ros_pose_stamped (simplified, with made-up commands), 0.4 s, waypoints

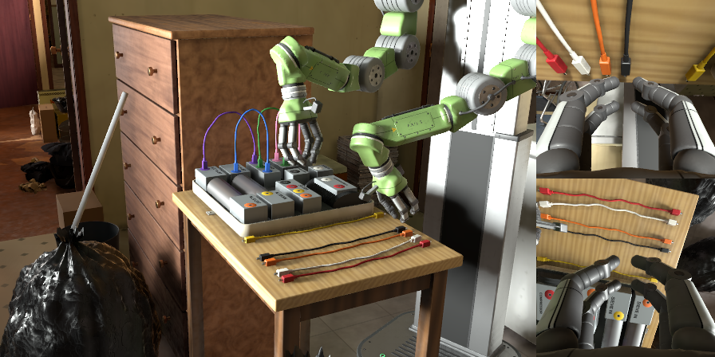R 546 -151 227, 4 24 -97, 99 -15 0, 13, tips 19 -14 147, 18 15 146, -18 15 147, -18 -15 147. L 296 -7 56, -48 18 -86, -35 -94 0, 16, tips 19 16 147, 18 -16 147, -18 -16 147, -18 16 146. Base. Camera 1618 747 636, -69 -65 -31, -69 72 0
right_pose: {position: {x: 0.5459, y: -0.1510, z: 0.2266}, orientation: {x: -0.752, y: -0.648, z: -0.093, w: 0.080}}
right_gripper: {position: 0.0135}
right_thumb: {thumb_x: 0.0188, thumb_y: -0.0145, thumb_z: 0.1469}
right_index: {index_x: 0.0184, index_y: 0.0150, index_z: 0.1464}
right_middle: {middle_x: -0.0184, middle_y: 0.0149, middle_z: 0.1467}
right_ring: {ring_x: -0.0184, ring_y: -0.0146, ring_z: 0.1467}
left_pose: {position: {x: 0.2961, y: -0.0065, z: 0.0559}, orientation: {x: -0.948, y: 0.172, z: 0.264, w: 0.049}}
left_gripper: {position: 0.0157}
left_thumb: {thumb_x: 0.0187, thumb_y: 0.0158, thumb_z: 0.1469}
left_index: {index_x: 0.0184, index_y: -0.0159, index_z: 0.1469}
left_middle: {middle_x: -0.0184, middle_y: -0.0160, middle_z: 0.1467}
left_ring: {ring_x: -0.0184, ring_y: 0.0158, ring_z: 0.1463}
base: {forward: 0.0000, left: 0.0000, turn_left: 0.000}

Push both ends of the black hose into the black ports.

right_pose: {position: {x: 0.5486, y: -0.1505, z: 0.2255}, orientation: {x: -0.752, y: -0.648, z: -0.093, w: 0.080}}
right_gripper: {position: 0.0136}
right_index: {index_x: 0.0184, index_y: 0.0155, index_z: 0.1468}
right_middle: {middle_x: -0.0184, middle_y: 0.0144, middle_z: 0.1471}
right_ring: {ring_x: -0.0184, ring_y: -0.0144, ring_z: 0.1467}
left_pose: {position: {x: 0.2998, y: -0.0051, z: 0.0552}, orientation: {x: -0.948, y: 0.172, z: 0.264, w: 0.049}}
left_gripper: {position: 0.0153}
left_thumb: {thumb_x: 0.0187, thumb_y: 0.0157, thumb_z: 0.1468}
left_index: {index_x: 0.0184, index_y: -0.0156, index_z: 0.1468}
left_middle: {middle_x: -0.0184, middle_y: -0.0158, middle_z: 0.1462}
base: {forward: 0.0000, left: 0.0001, turn_left: 0.000}
